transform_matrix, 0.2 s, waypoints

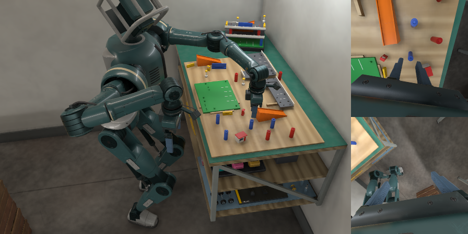R 287 -385 257, 0 0 -100, 0 -100 0, 110. L 564 -17 105, 1 1 -100, 9 -100 0, 34. Base. Camera 506 -1180 1071, -19 73 -66, 97 22 -4
right matrix: 1.000 0.000 0.000 0.287 0.000 -1.000 0.000 -0.385 0.000 0.000 -1.000 0.257; gripper: 0.110
left matrix: 0.996 0.086 0.007 0.564 0.086 -0.996 0.006 -0.017 0.007 -0.005 -1.000 0.105; gripper: 0.034
base: 0.000 0.000 0.000

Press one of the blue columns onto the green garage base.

left matrix: 0.996 0.086 0.007 0.563 0.086 -0.996 0.006 -0.021 0.007 -0.005 -1.000 0.083
